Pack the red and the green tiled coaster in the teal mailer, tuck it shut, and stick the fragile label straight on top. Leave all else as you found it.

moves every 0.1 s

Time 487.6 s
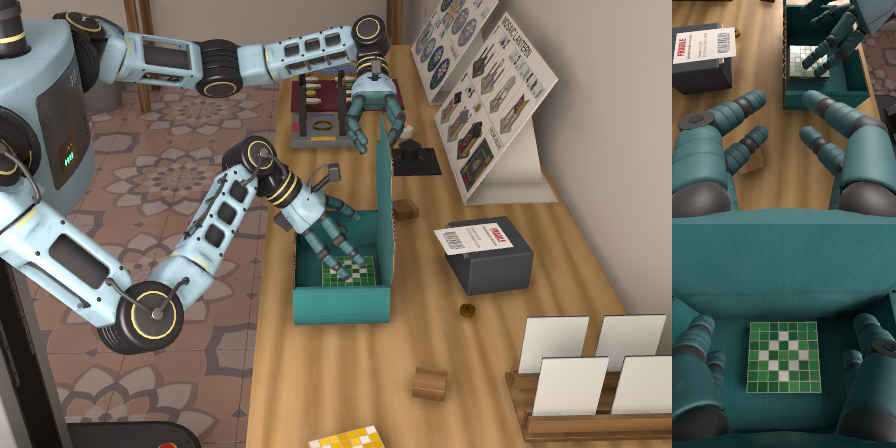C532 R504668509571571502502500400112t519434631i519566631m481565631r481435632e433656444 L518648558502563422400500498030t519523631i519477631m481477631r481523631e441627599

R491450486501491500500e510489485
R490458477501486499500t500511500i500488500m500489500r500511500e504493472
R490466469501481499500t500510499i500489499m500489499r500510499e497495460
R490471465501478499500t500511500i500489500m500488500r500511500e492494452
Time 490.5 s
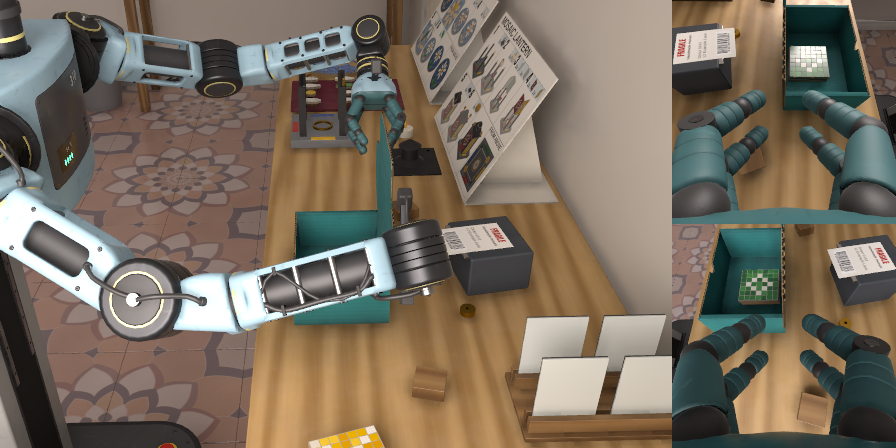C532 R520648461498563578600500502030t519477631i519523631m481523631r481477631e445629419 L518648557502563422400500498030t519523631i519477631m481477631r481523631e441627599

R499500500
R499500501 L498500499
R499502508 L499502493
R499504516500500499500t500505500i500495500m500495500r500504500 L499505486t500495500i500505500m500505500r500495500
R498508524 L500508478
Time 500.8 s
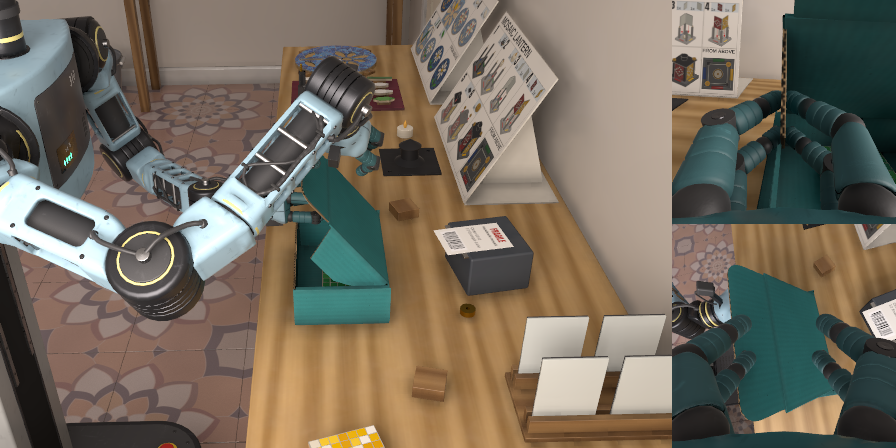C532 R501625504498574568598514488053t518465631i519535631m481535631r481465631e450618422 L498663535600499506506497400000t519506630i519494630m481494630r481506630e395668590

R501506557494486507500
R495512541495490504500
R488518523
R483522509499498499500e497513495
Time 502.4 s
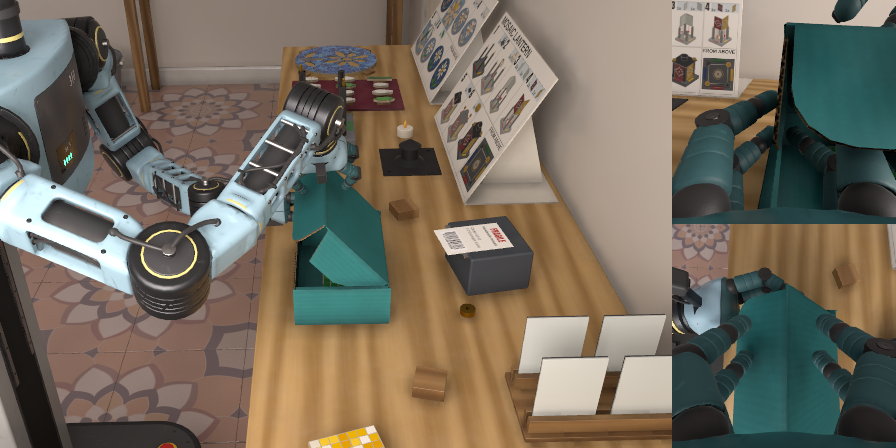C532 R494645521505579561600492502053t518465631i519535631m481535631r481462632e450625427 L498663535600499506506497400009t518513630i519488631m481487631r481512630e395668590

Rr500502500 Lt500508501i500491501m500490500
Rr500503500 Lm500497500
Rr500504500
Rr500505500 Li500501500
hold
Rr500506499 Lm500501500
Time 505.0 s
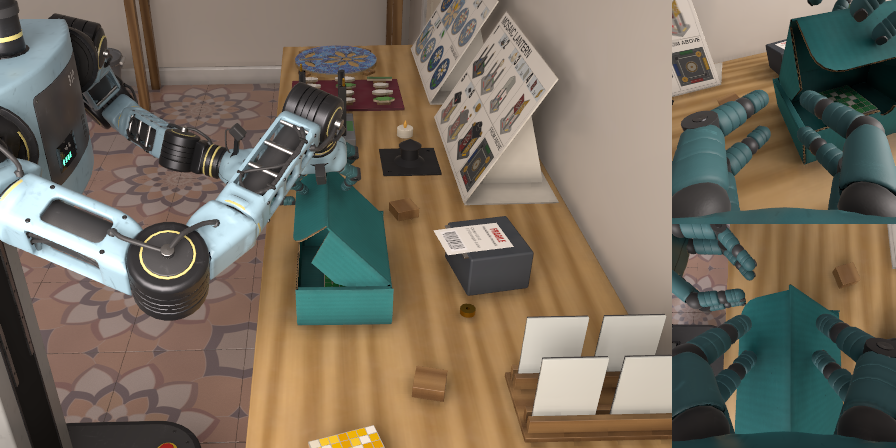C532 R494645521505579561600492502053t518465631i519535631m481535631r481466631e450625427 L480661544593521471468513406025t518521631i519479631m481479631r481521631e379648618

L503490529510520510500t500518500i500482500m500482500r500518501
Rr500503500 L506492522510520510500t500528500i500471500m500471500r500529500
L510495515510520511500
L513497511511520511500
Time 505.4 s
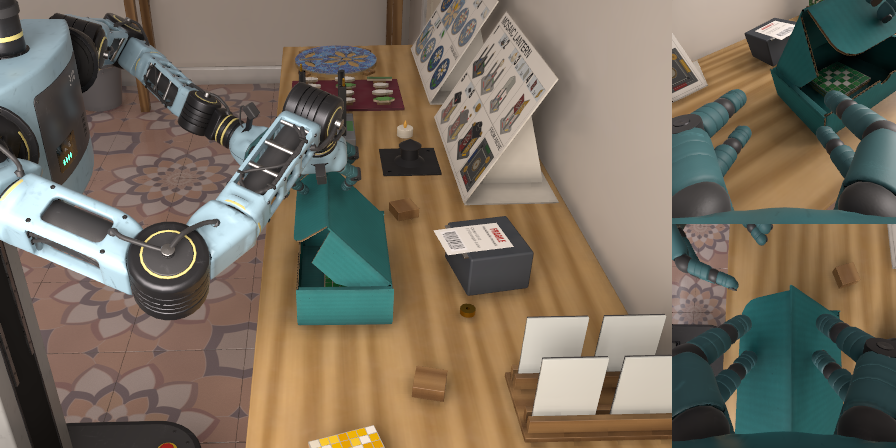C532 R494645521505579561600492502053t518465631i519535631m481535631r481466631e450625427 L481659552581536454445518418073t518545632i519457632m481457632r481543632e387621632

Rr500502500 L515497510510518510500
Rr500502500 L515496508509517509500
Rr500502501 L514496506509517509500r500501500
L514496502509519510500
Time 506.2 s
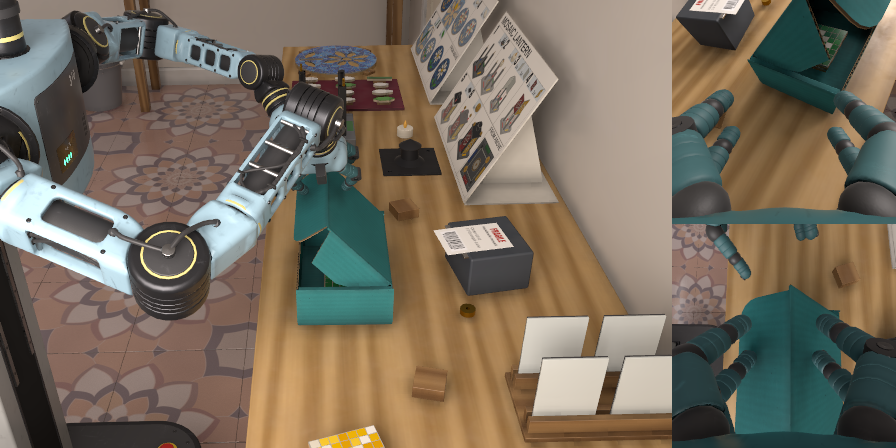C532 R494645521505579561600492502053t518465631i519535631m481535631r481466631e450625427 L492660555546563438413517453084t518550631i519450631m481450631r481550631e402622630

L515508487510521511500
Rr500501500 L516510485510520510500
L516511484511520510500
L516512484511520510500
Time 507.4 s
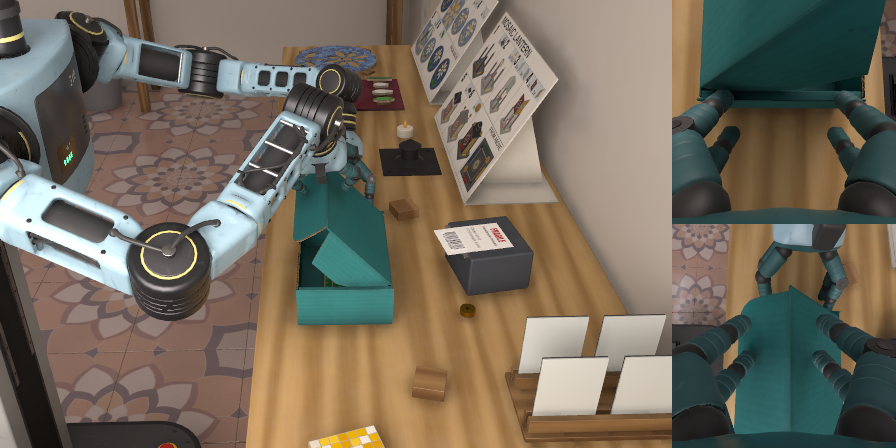C532 R494645521505579561600492502053t518465631i519535631m481535631r481465631e450625427 L501672542501582443400500500084t519550631i519450631m481450631r481550631e432633607

hold
hold
R505506499501501498500
R508510499501502496500 Li500501500
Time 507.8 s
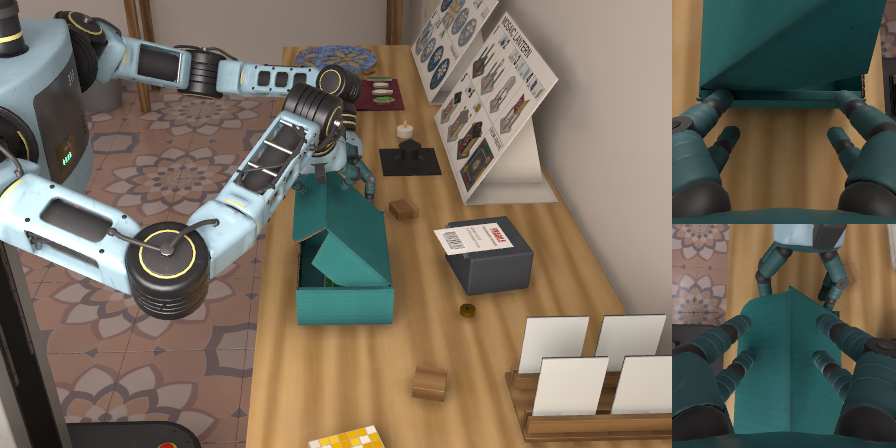C532 R494645521506579561600491502053t518465631i519535631m481535631r481464631e450625427 L501672542500582443400500500084t519550631i519450631m481450631r481550631e433633606

R511516499 Lt500501500
R512519499
R510523499500501500500r500504500
R508524499r500505500
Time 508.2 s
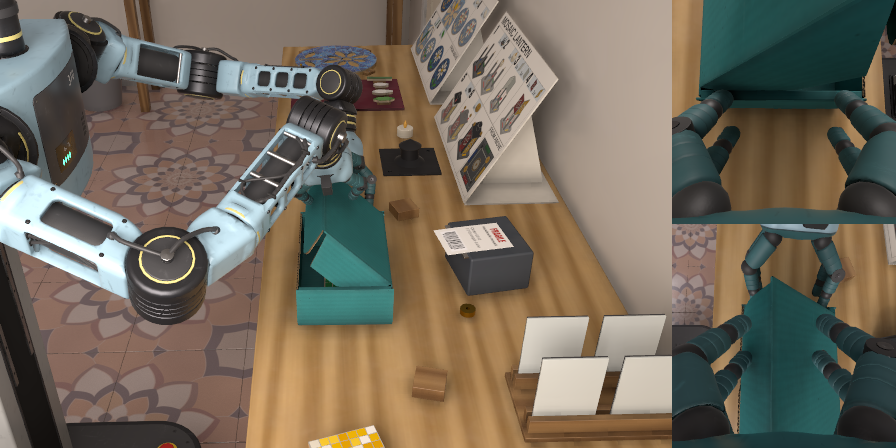C532 R497651521508578562599489500053t518465631i519535631m481535631r481461631e449628427 L501672542500582443400500500084t519550631i519450631m481450631r481550631e433633606

R504524499500501498500r500507500
R500525499500500495500
R495524499500500489500r500509500 Lt499500501
R491521499500500484500r500509500 Li500501501
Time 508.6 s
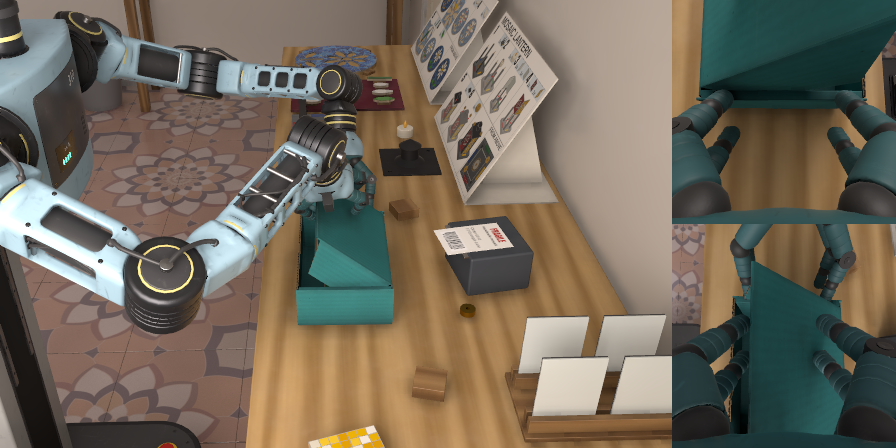C532 R498658521512578561599485500053t518465631i519535631m481535630r481462631e447631426 L501672542500582443400500500084t519550631i519450631m481450631r481550631e433633606

R485517499501500484500m500500501r500509500
R481513499501500487500e489507482
R477508499501500496500m500498501
R474506499500500505500m500494500r500507499
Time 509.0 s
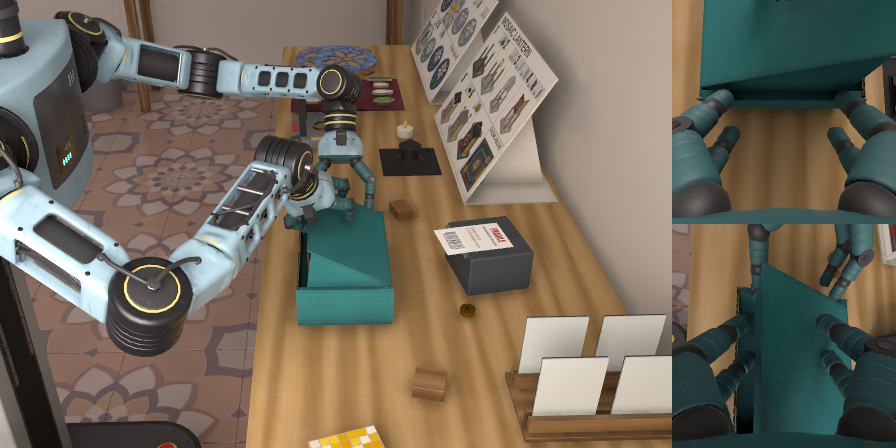C532 R493662521524575561595470500053t518465631i519535631m481544631r481465632e444634420 L502672542500582443400500500084t519550631i519450631m481450631r481550631e433633606

R475509499500500514500m500488500
R478514499500500518500m500483500
R485517499500500518500m500479500r500499500
R491515500500499514500m500483499r500495500
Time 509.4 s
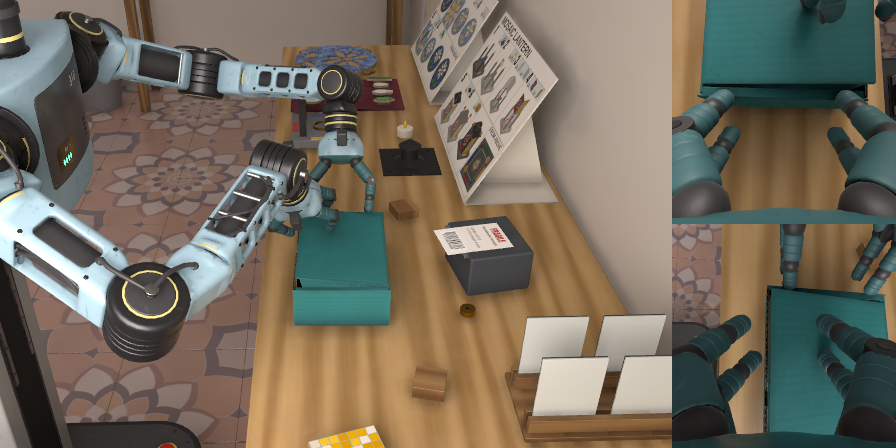C532 R485666520512578561599485499053t518465631i519535631m481537631r481471631e443635420 L502672542500582443400500500085t519551631i519450631m481450631r481550631e433633606

R496510500m500488498
R498507499m500491499r500496500
R499504499500500502500m500494499
Rm500495500 Lt498499500i500499500
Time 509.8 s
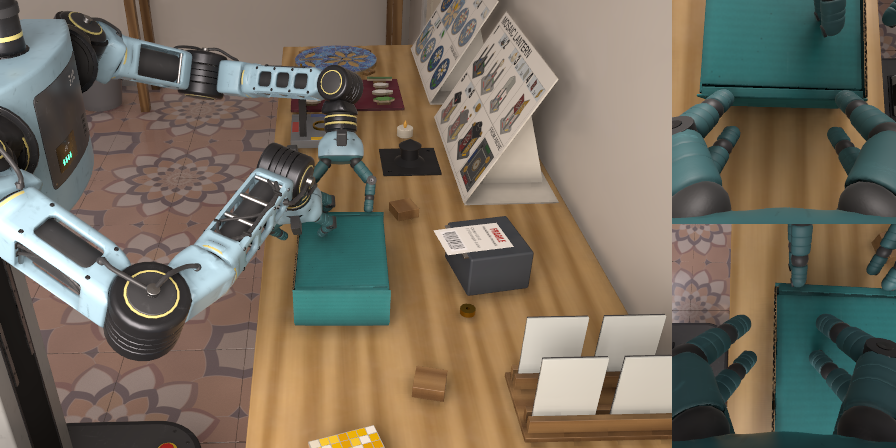C532 R485667521507579562600491500053t518465631i519535631m481532630r481466631e443636421 L501672542500582443400499500085t519551631i519450631m481450631r481550631e433633606

R499504499 Li500500499
Rm500496500 Lt498498500i500500499
R499499499 L499502499i500501500
R500489499m500497500 L499492502
R505480498499501499500t500512500i500488500m500487500r500512500 L500481505500501499500t500487500i500514500m500512500r500487500
R513474497497502494500m500489500 L501469506496503499500i500513500
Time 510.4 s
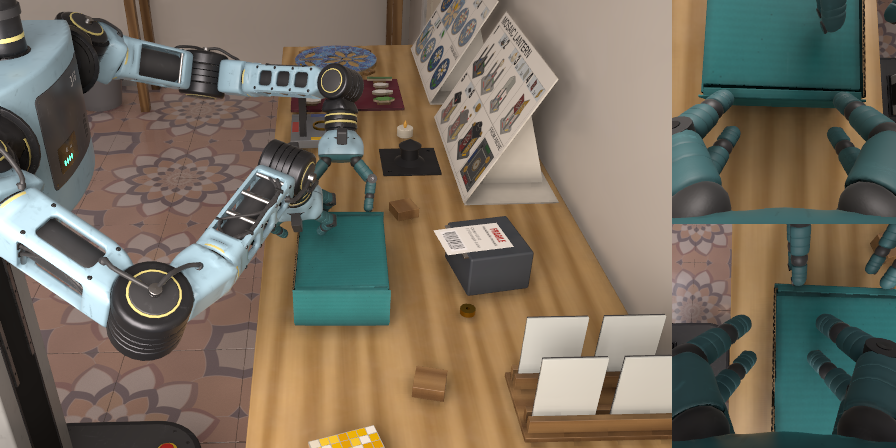C532 R485665520507579561600492500050t518467631i519533631m481528631r481467631e444635421 L502670543499582443400499500079t517547631i519452631m481451631r481548631e433633607

R521475495494503488500t500512500i500488500m500496500r500512500 L502463506491506499500t501488500i500512500m500512500r500488500
R529478494491503483500t500505500i500495500m500497500r500505500 L505463504486510500500t501488500i500512500m500512500r500488500
R536482492489503480500t500501500m500499500r500501500 L507468502484511501500t500488500i500512500m500512500r500488500
R540484491489504479500t500504499i500492498m500491498r500507498 L507473500484510501500t500488500i500512500m500512500r500488500
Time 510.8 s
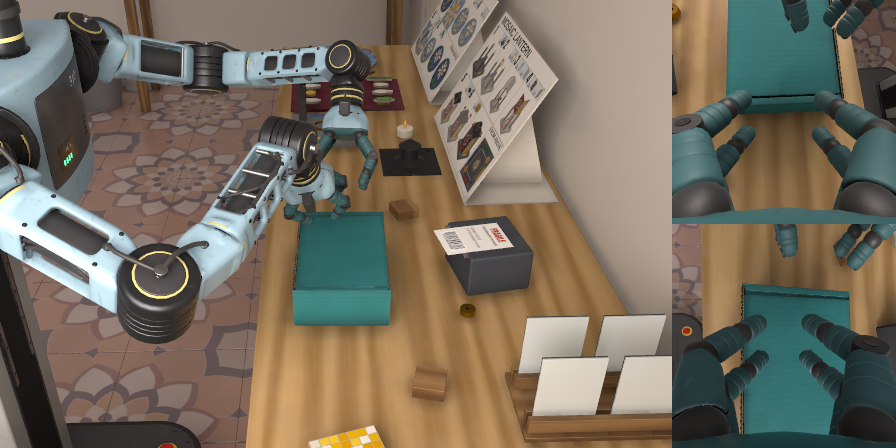C532 R494658518521582554597476499028t518478631i519523631m481522631r481477631e447629423 L503659544494574434400499509047t519531631i519467631m481467631r481533631e435630606

R541487491489504478500t500501500i500499500m500501500r500501500 L505480499488508501500t500488500i500512500m500512500r500488500
R540489491488504478500t500505499i500492498m500494499r500507499 Lt500489500i500512500m500512500r500488500
R540492491488504478500t500499501i500501501m500503501r500499501e508485509 L500494499t500495500i500506500m500507500r500495500
R540495491488505477500 Lt500497500i500505500m500505500r500495500
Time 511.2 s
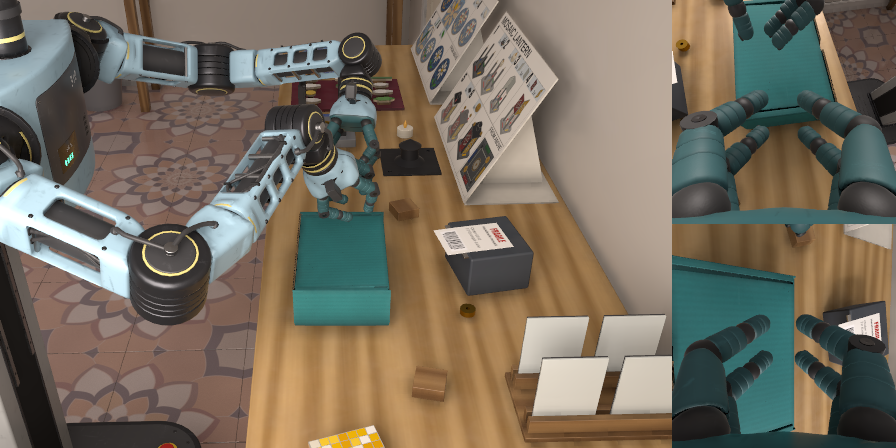C532 R509654515543580541589453499020t518481630i519517630m481518630r481482630e450624426 L505654544488567427401500516022t518518631i519480631m481479631r481520631e437629603

R541499491488504477500i500503501m500503501 Lt500496499i500507498m500507498r500493498
R541503491489504477500 Lt500486495i500520492m500521492r500479492
R541506490489504477500 Lt500496499i500505498m500506498r500494498
R541508490489504477500 Lt500503502i500497502m500497502r500503502
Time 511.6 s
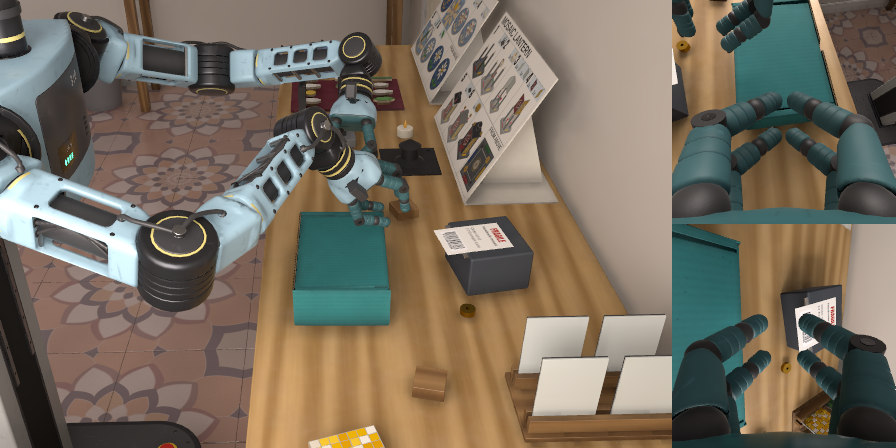C532 R523655512563572529574433503025t518479631i519520631m481520631r481480631e451623429 L505653544488567427401500516000t518509628i519493627m481492627r481508627e438629603

R539509491489504478500 Lt500508503i500491504m500491504
R536508492489504480500
R528507493492503484500
R516504496495501490500
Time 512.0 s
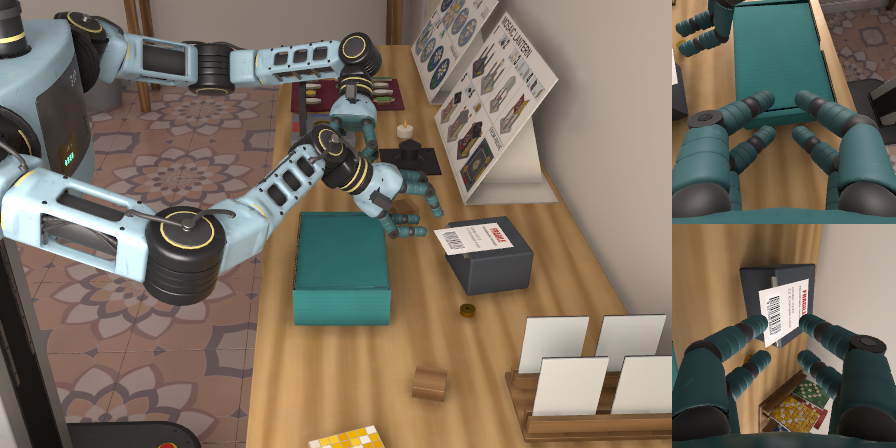C532 R536657509579559517558419509025t518479631i519520631m481520631r481480631e452624434 L505653544488567427401500516016t518517631i519484631m481484631r481516631e438629603

hold
hold
hold
hold
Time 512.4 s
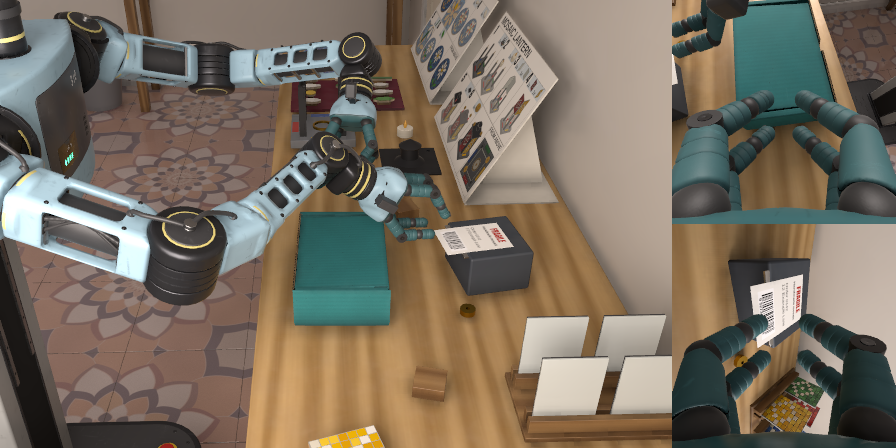C532 R538658509581556516555417511025t518479631i519520631m481520631r481480631e452625435 L505653544488567427401500516017t518517631i519484631m481484631r481516631e438629603

hold
hold
R499499499 L498499499
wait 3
R503509500500501500500
R506519501e500505510
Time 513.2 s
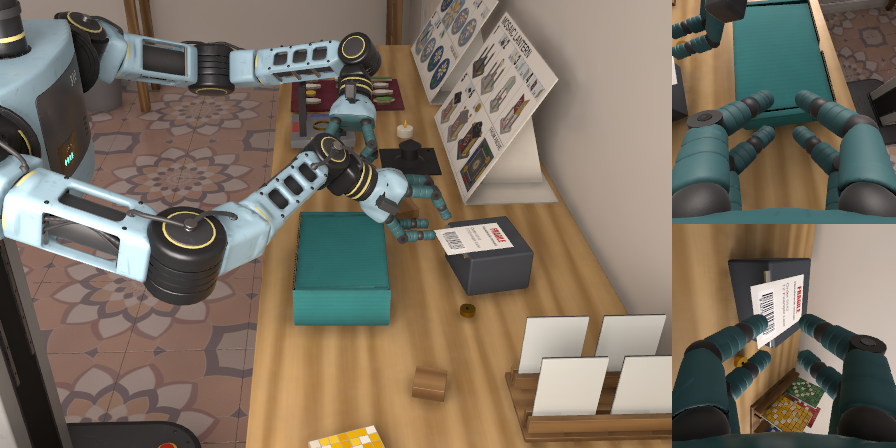C532 R539659509581556516555417511025t518479631i519520631m481520631r481480631e452625435 L504653544488567427401500516017t518517631i519484631m481484631r481516631e437629603

R509527503e500507515
R511529503
R512524503
R512517502t500506500i500495500m500495500r500505500
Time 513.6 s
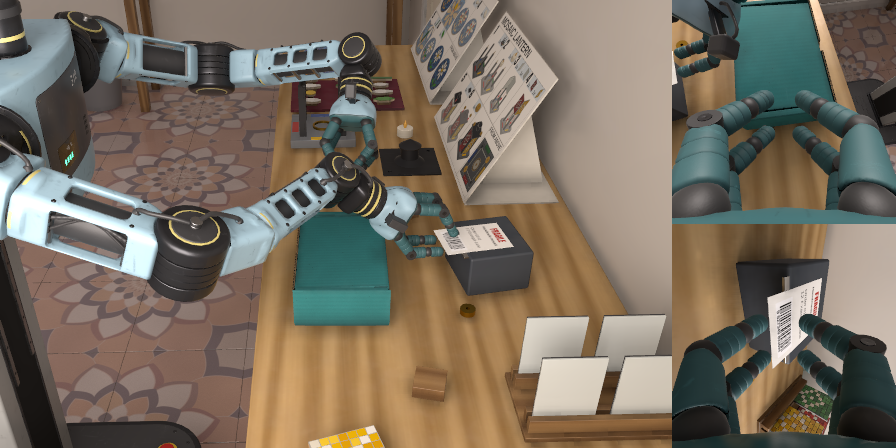C532 R543668510581556516555417511025t518479631i519520631m481520631r481480631e452627440 L504653544488567427401500516017t518517631i519484631m481484631r481516631e437629603

R510510501
R506504501t500506500i500495500r500505500
Rt500506500i500495500m500495500r500505500
Rt500506500i500495500m500495500r500505500
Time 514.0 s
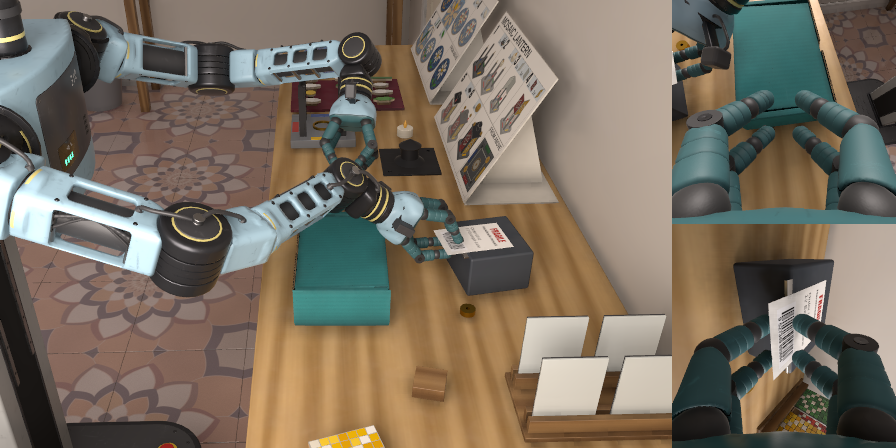C532 R545670510581556516555417511011t518487632i519514631m481515631r481486631e452628443 L504653544488567427401500516017t518517631i519484631m481484631r481516631e437629603

R499498499t500506500i500495500r500505500
R499497499t500506500i500495500m500495500r500505500
R500496499t500506500i500495500m500495500r500505500
R500496499i500495500m500495500r500505500
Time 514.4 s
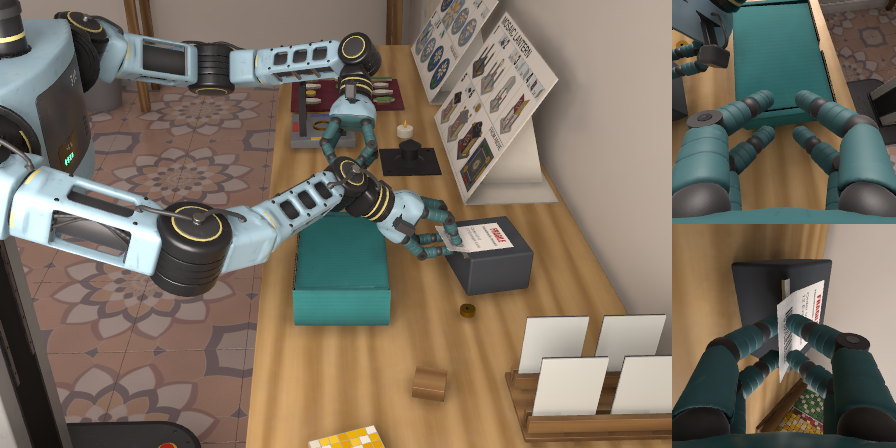C532 R545669510581556516555417511000t518494632i519509632m481509631r481491631e452628443 L504653544488567427401500516017t518517631i519484631m481484631r481516631e437629603

R500496499i500497500m500495500r500505500
Rt500503498i500496498m500497499r500502499
Rt500505497i500494497m500496498r500503498
R499499499
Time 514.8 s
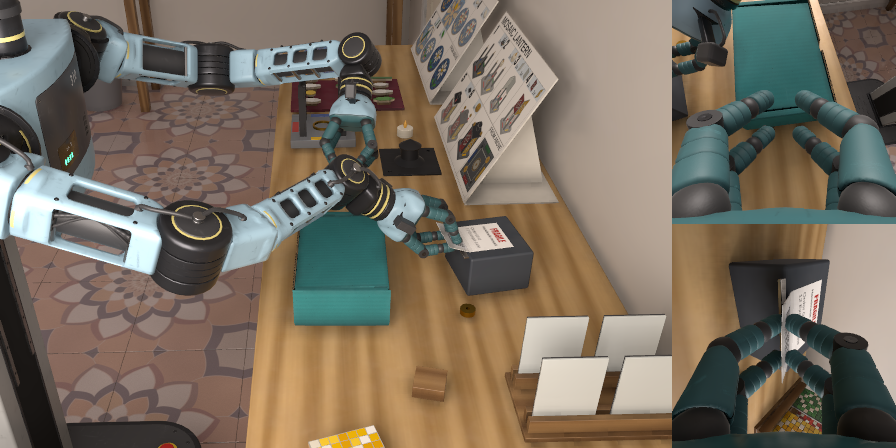C532 R546668510581556516555417511000t518494631i519508631m481508631r481493631e452627443 L504653544488567427401500516017t518517631i519484631m481484631r481516631e437629603

hold
hold
hold
hold
R492495498t500504499
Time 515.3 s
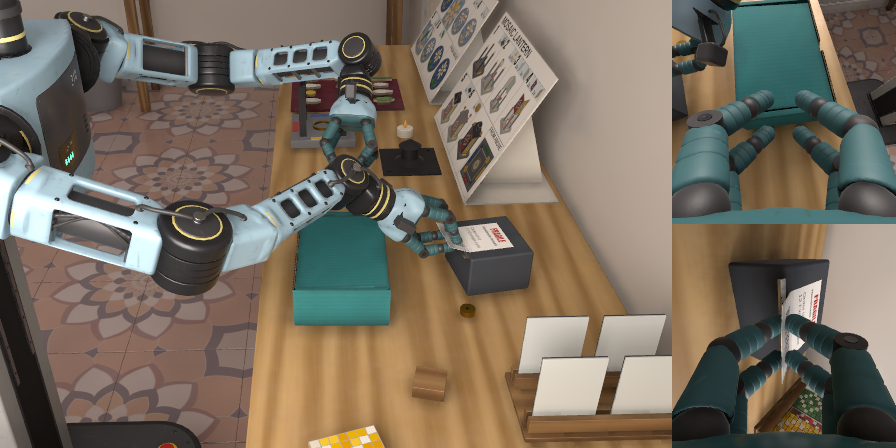C532 R546668510581556516555417511000t518495631i519508631m481508631r481493630e452627443 L504653544488567427401500516017t518517631i519484631m481484631r481516631e437629603

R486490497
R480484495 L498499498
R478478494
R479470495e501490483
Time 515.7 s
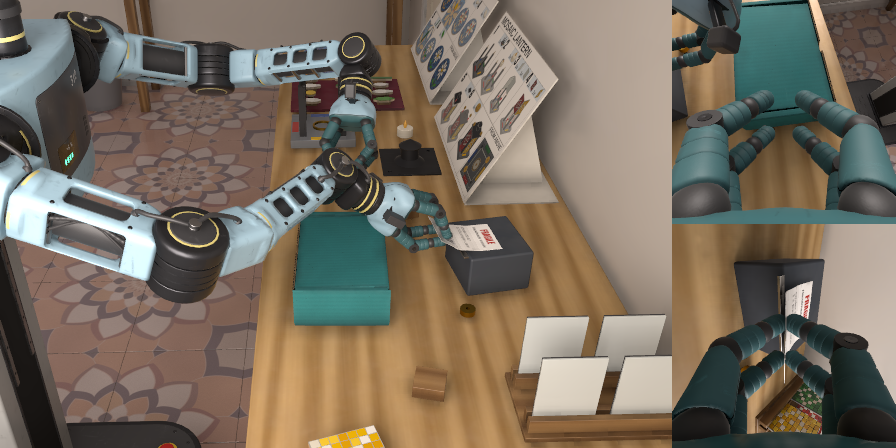C532 R540664509581556516555417511000t518496631i519508631m481508631r481494630e452627438 L504653544488567427401500516017t518517631i519484631m481484631r481516631e437629603

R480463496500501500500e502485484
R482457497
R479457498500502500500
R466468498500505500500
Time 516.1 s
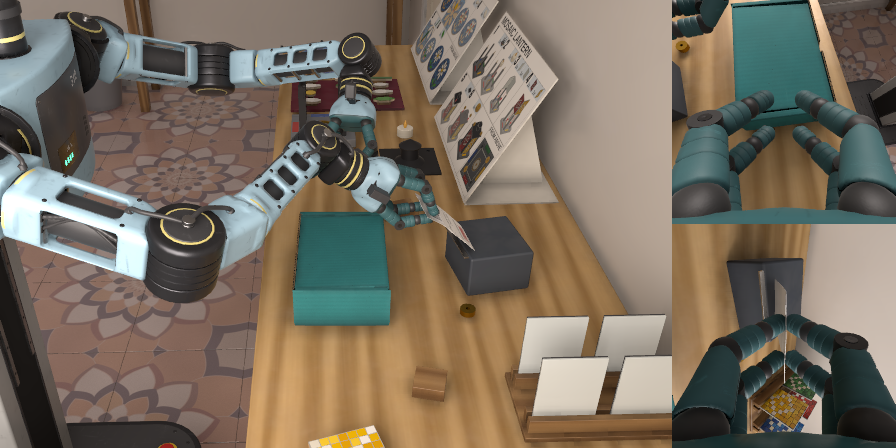C532 R534652509582556515555417510000t518495631i519508631m481508631r481494630e452622433 L504653544488567427401500516017t518517631i519484631m481484631r481516631e437629603

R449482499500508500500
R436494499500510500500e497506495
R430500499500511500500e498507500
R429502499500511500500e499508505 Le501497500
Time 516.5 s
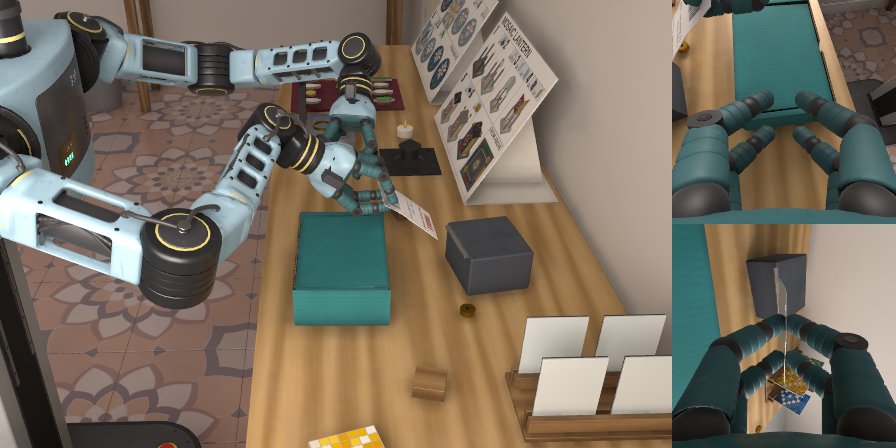C532 R516648508583555508555417505000t518495631i519508631m481508631r481494630e452623430 L504653544488567427401500516017t518517631i519484631m481484631r481516631e437629603

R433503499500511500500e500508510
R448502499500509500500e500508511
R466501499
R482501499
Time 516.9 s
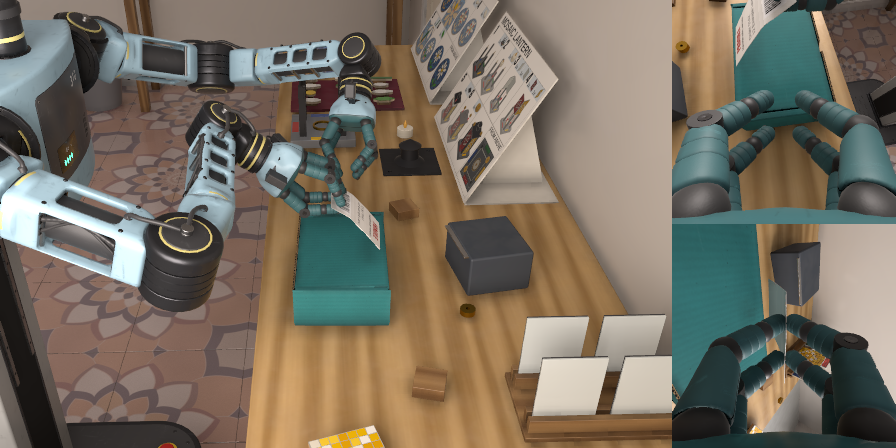C532 R498648508583555500555417499000t518495631i519508631m481508631r481494630e451626432 L504653544488567427401500516017t518517631i519484631m481484631r481516631e437629603

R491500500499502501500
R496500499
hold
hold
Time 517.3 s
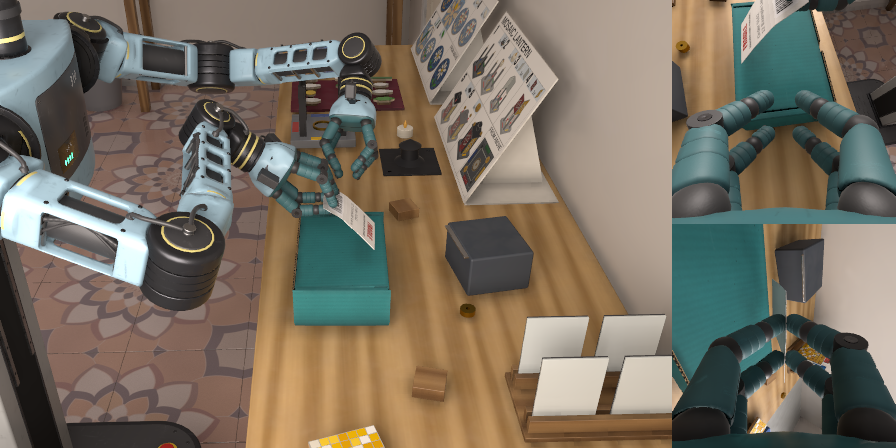C532 R496649508583556498556417499000t518495631i519508631m481508631r481494630e452626434 L504653544488567427401500516017t518517631i519484631m481484631r481516631e437629603

R500508497500498500500
R500517496500496500500
R497522496 L499500498
R493523497501498501500 L500500494
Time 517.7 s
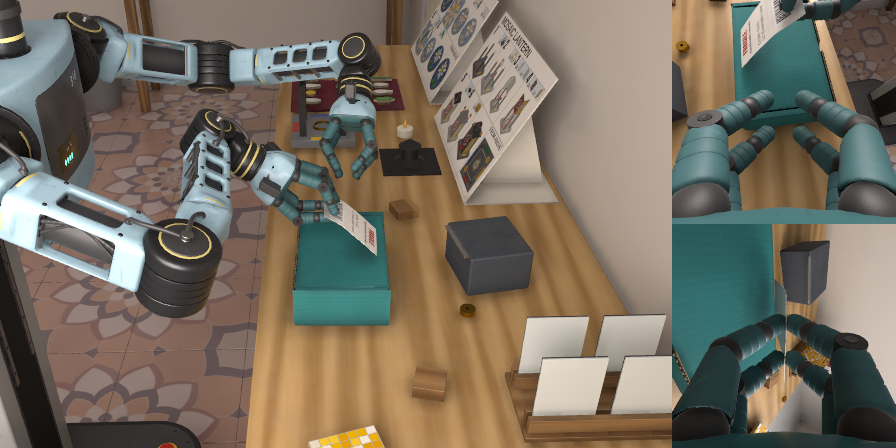C532 R496653508583556500556417501000t518495631i519508631m481508631r481494630e450628431 L504653544488567427401500516017t518517631i519484631m481484631r481516631e437629603

R489523498501499502500 L502503479
R487522499500499503500 L505507462
R488523499500500504500 L508510446
R490524499500500505500e497507500 L510512436
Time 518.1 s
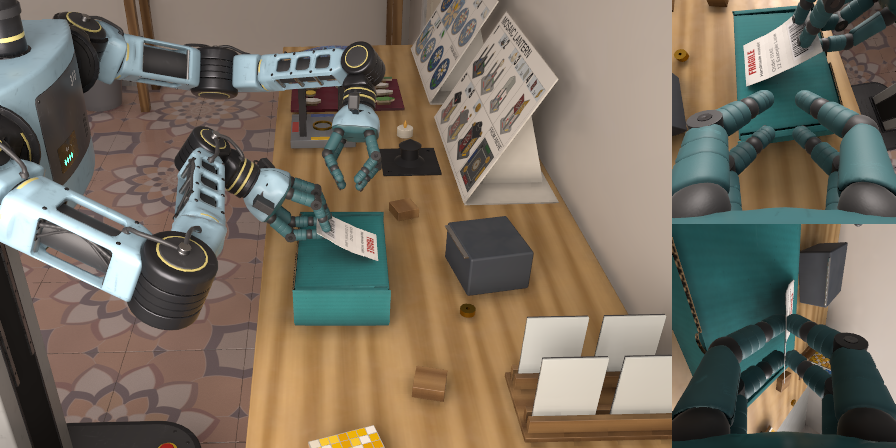C532 R492661508581558501558419501000t518495631i519508631m481508631r481494630e449631431 L506656534488567427401499516017t518517631i519484631m481484631r481516631e440630598

R493522499500500505500 L510513432
R495519499500500505500 L508514434
R497512499 L504516446499499499500
L500518460
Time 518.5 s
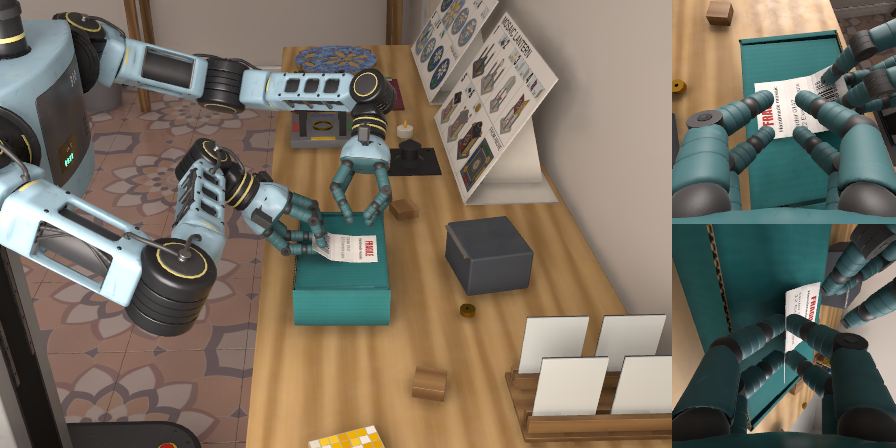C532 R491667507578562501562422501000t519496631i519508631m481508631r481494630e448633431 L509661513487567427401499516017t518517631i519484631m481484631r481516631e446631584

R499501500 L498518475
L498517486
L498513494
L498508497
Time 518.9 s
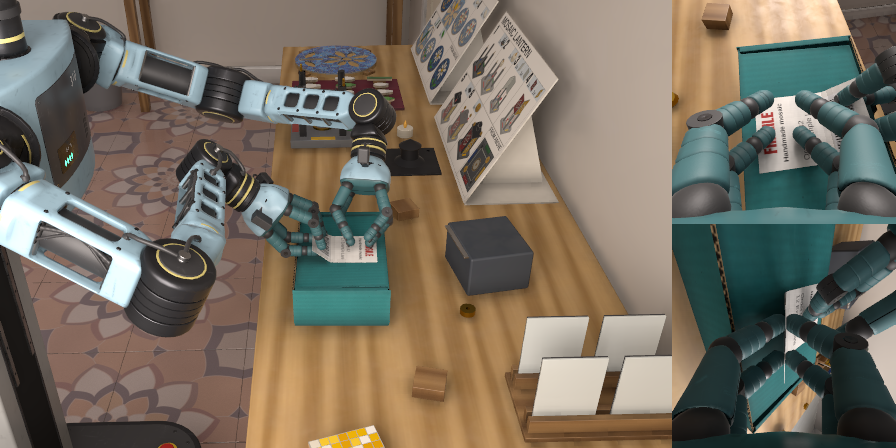C532 R491668507578563501563422501000t518495631i519508631m481508631r481494630e448633431 L509666507488566426401500516017t518517631i519484631m481485631r481516631e446633581

hold
L499506498501500500500
Lm500499501
L499506499
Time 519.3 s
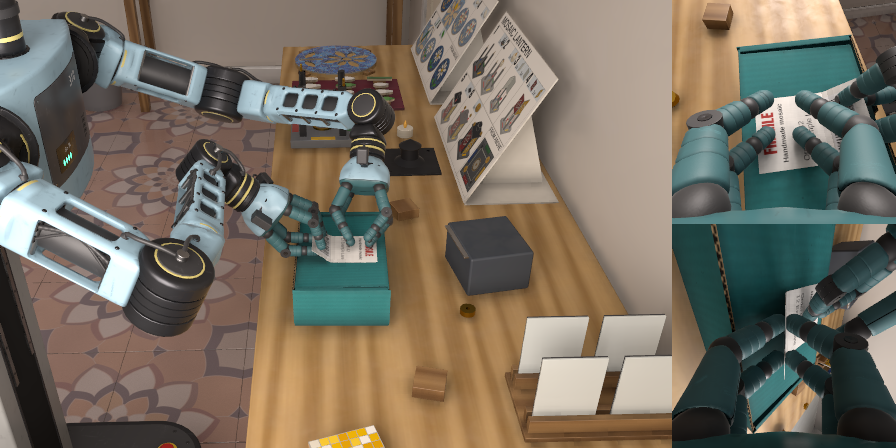C532 R491668507578563501563422501000t518495631i519508631m481508631r481493630e448633431 L509666507489567426401501515017t518517631i519484631m481484630r481516631e446633580

Lr500501500
Lm500498501
Rt500502499i500497499m500498499r500501500
Rt499500500i500501500m500499500r500499500 Lr500501501
Rt500498500i500502500m500502500r500498500 Lm500497502
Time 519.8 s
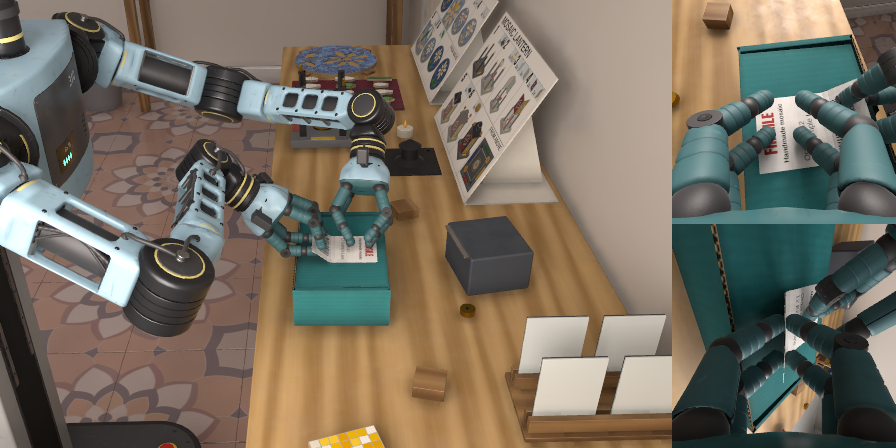C532 R491668507578563501563422501000t518495632i519509631m481508631r481493631e448633431 L509666506489567426401501515017t518517631i519484631m481485630r481517631e446633580

Rt500496500i500504500m500505500r500496500
Rt500495500i500505500m500506500r500495500
Ri500502500m500502500 Lm500497502
Rt500497500r500497500 Lm500496502
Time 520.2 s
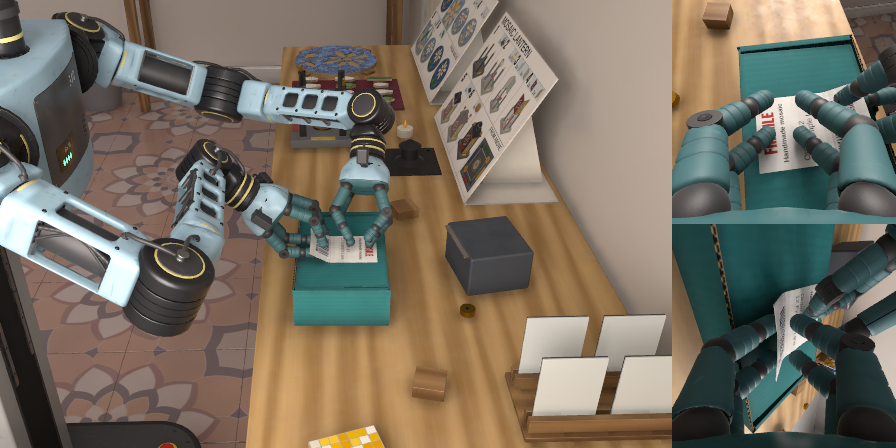C532 R491668508578563501563422501007t518490632i519513631m481512631r481488631e448633431 L509666507489567426401501515017t518517631i519484631m481485631r481516631e446633580

Lr500501501
hold
R499499499
R498497500t501500499 Lm500495502
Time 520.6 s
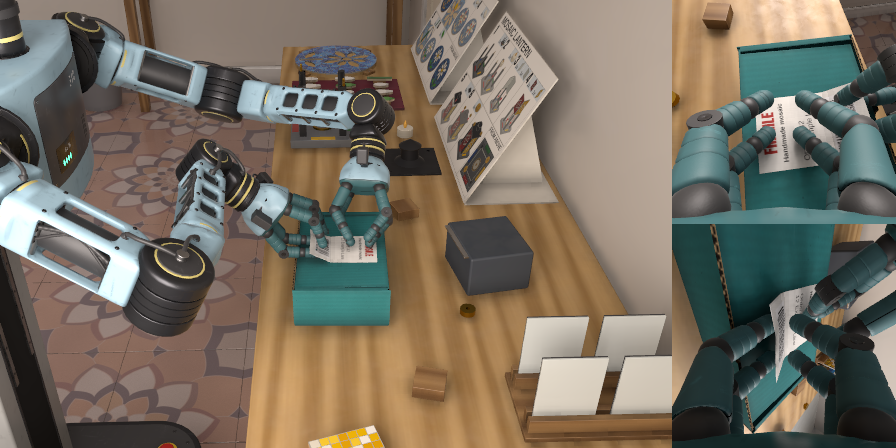C532 R491668508578563501563422501008t518488632i519512631m481511631r481488631e448633431 L509666507489567426401501515017t518517631i519484631m481485631r481516631e446633580

R497496500r500499499
R495495500
R491495500t500502499
R487496500 Lm500494503r500501501
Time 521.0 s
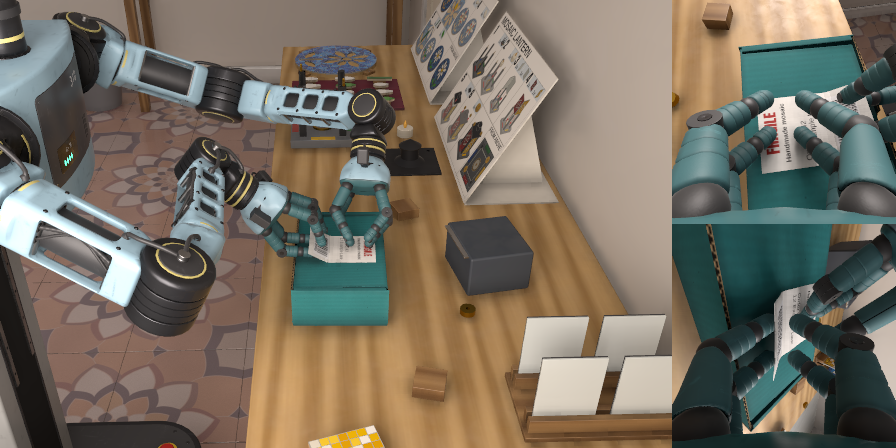C532 R490667507578563501563422501009t519488632i519512631m481511631r481485631e448633431 L509666506489567426401500516017t518517631i519484631m481486630r481518631e446633580

R484496500r500502499
R482496500t500503499 Lm500492503
R479495501r500503499 Lm500491503r500496500
R478494501r500504498 L500507500m500490502r500492499
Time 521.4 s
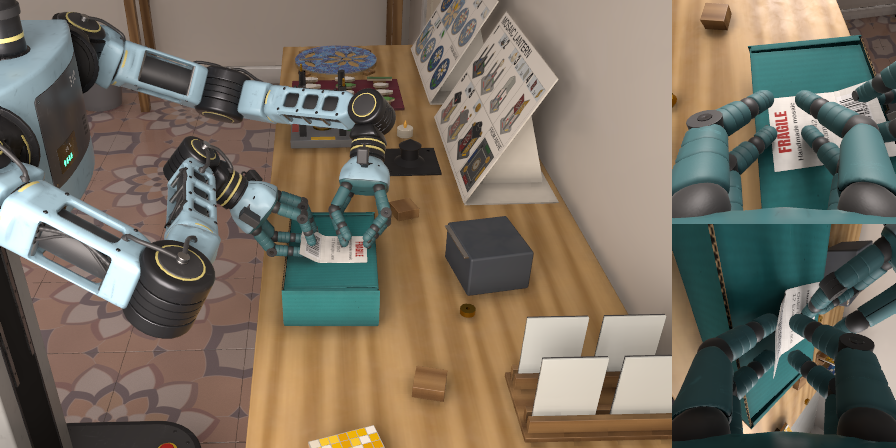C532 R485666507578563501563422501008t519488632i519512631m481511631r481485631e447634431 L508665506488567426401499516017t518517631i519484631m481485632r481525633e446633580

R479493501t499503499 Lm500491502r500489498
R484494500t499504499r500505498 Lr500487497
R488495500t499504498r500503499 Lm500494501r500483496
R494497500t500501498r500502500 Lm500502499r500484496
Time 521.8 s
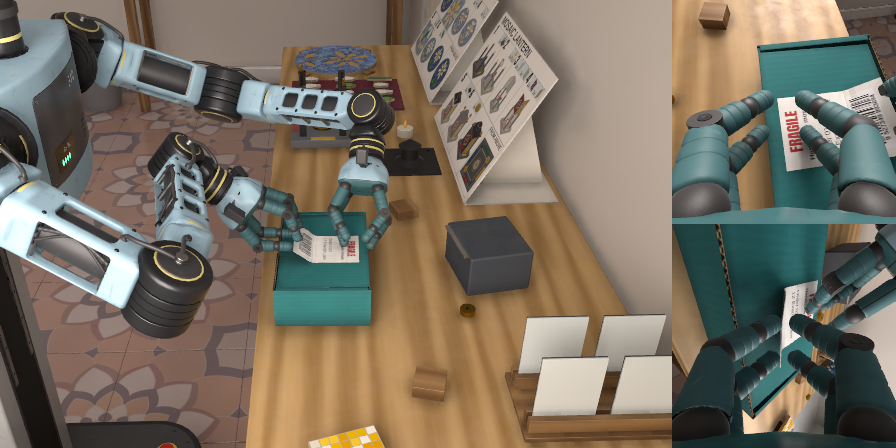C532 R480664508578563501563422501005t518491631i519512631m481511631r481488630e447635431 L508666506488567426401499516017t518517631i519484631m481478633r481522632e446633580

Rt500497500m500501500r500500501 Lm500505498r500484496
Lr500484496
Lr500483496
Lr500482496
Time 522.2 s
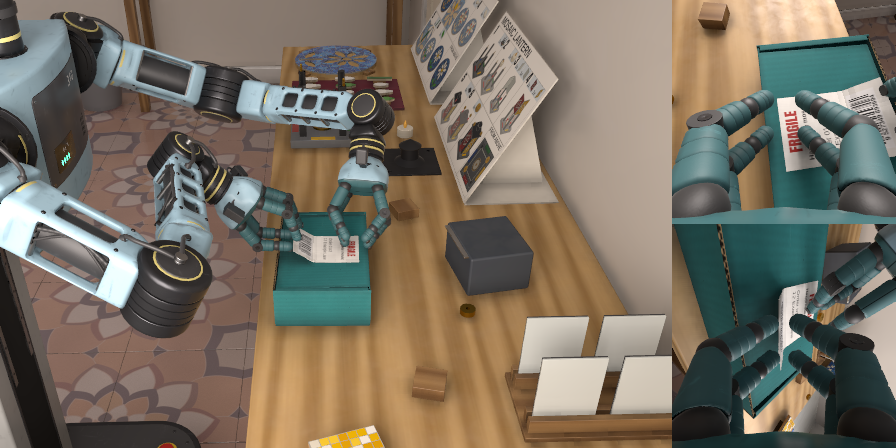C532 R480664508578563501563422501008t518488631i519512631m481512631r481488631e447635431 L508666506488567426401499516017t518517631i519484631m481483631r481520632e446633580

Rt501500500
R501501500 Lr500483495
R502501500
hold
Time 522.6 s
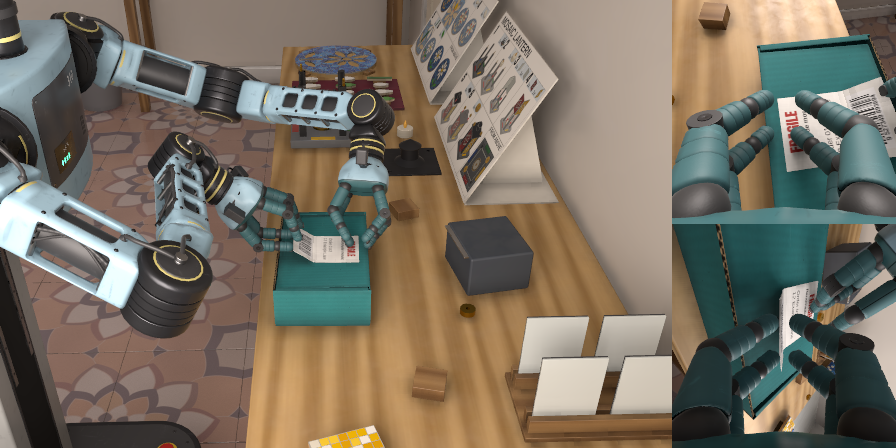C532 R481665508578563501563422501008t519488631i519512631m481512631r481488631e447635431 L508666506488567426401499516017t518517631i519484631m481483631r481513630e446633580

hold
Lr500492497
Lr500494498
Lr500496499
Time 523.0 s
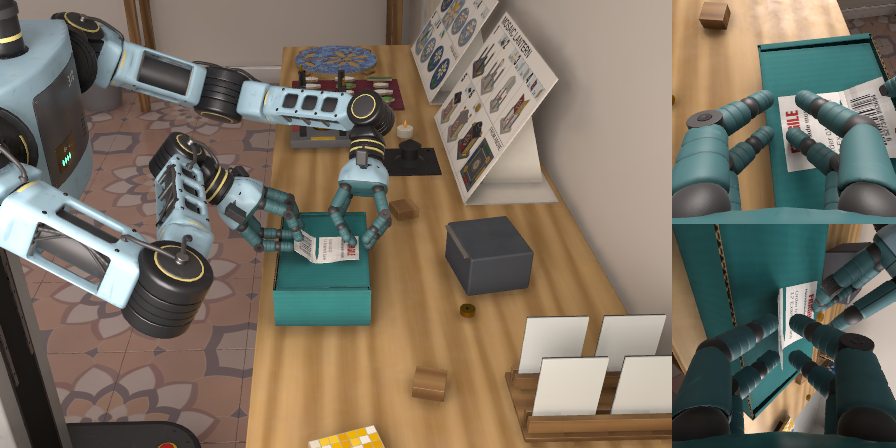C532 R481665508578563501563422501008t519488631i519512631m481512631r481488631e447635431 L508666506488567426401500516017t518517631i519484631m481483631r481510629e446633580

R499500500 Lr500497500
R497500500e501497501 Lr500498500
R493500500 Lr500500501
R490499500 Lr500501501
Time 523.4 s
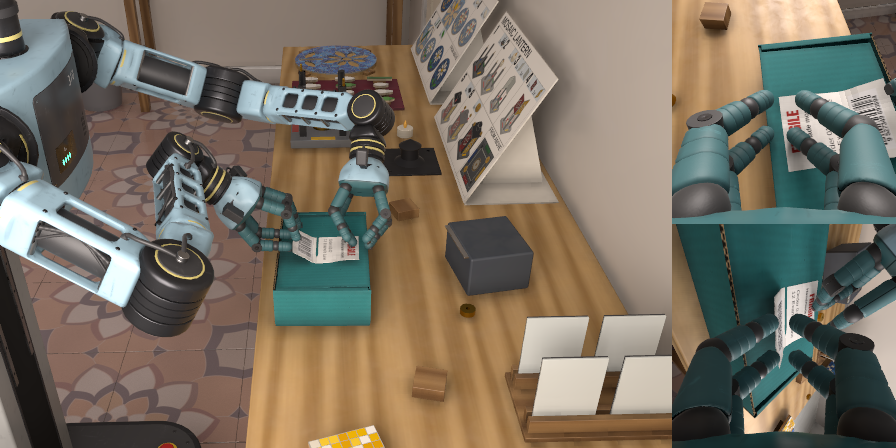C532 R479665508578563501563422501008t519488631i519512631m481512631r481488631e447634432 L508666506488567426401500516017t518517631i519484631m481483631r481511629e446633580

R489500500 Lr500502502
Lr500503502
R496500500 Lr500504502
Lr500505502
